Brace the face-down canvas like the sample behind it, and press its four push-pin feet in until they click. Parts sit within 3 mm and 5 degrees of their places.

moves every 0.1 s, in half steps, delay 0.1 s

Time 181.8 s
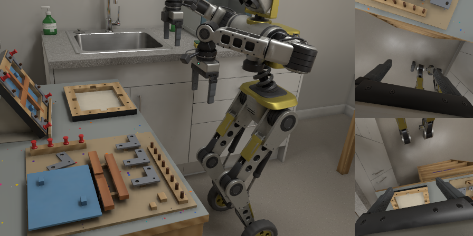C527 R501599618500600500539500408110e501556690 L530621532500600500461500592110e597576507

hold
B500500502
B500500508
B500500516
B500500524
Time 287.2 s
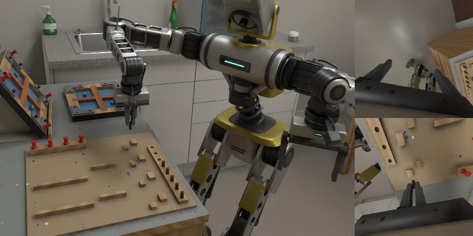C527 R468647525495599513407500463008e449581583 L585621423500600500404500529110e652585442

R437500586
R438500587
R441500590
R444500590
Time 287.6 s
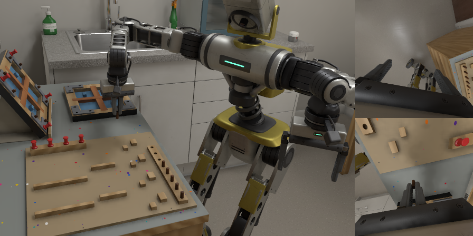C527 R454647545495599513407500464008e455586607 L585621423500600500404500529110e652585442

R447500593
R450500595
R454500597e563528564
R458500598
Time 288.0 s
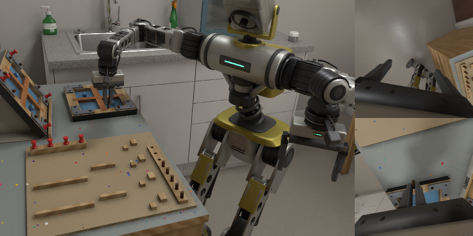C527 R442647566495599513407500464008e468590625 L585621423500600500404500529110e652585442

R461500598500498500500
R463500602
R466500602
R469500602e551520528
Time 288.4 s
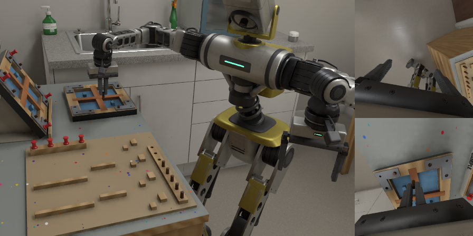C527 R434647588495599513407500463008e481595636 L585621423500600500404500529110e652585442

R473500603
R476500603
R479500606
R481500605e532506513
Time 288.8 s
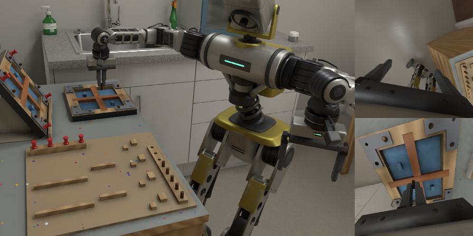C527 R428647611495599513407500463008e491598641 L585621423500600500404500529110e652585442

R487500605e529508510
R488500604e523506508
R488500604
R490504599
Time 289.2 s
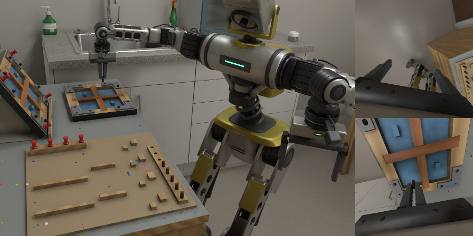C527 R425647635495599513407500463008e498599643 L585621423500600500404500529110e652585442

R494518577
R496530551
R497522524
hold
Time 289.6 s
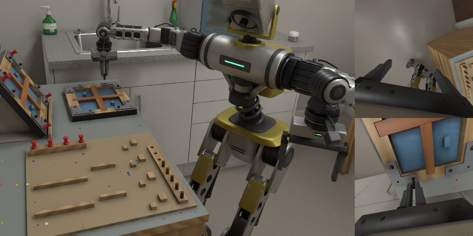C527 R424651650495599513407500463008e499598644 L585621423500600500404500529110e652585442

hold
hold
R500516500e501510499
R501530501e501514499
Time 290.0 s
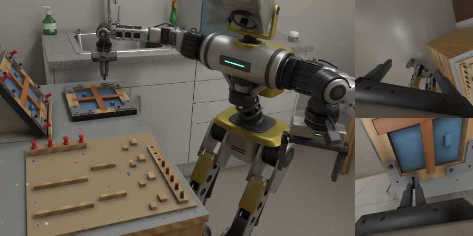C527 R424652650495599513407500463008e499599644 L585621423500600500404500529110e652585442

R501530501
R500520500
R500516500
R501516501
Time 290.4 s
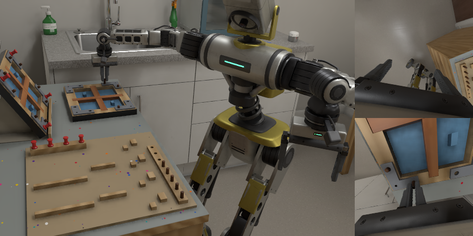C527 R424657650495599513407500463008e499601644 L585621423500600500404500529110e652585442

R501512501
hold
hold
R501506501500498500510
R501506501500498500509
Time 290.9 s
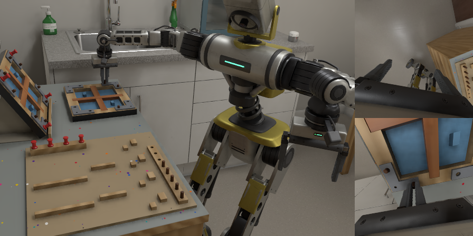C527 R424659650495599513407500463008e499601644 L585621422500600500404500529110e652585442

hold
hold
R499490499499500499500
R499474499494500497500
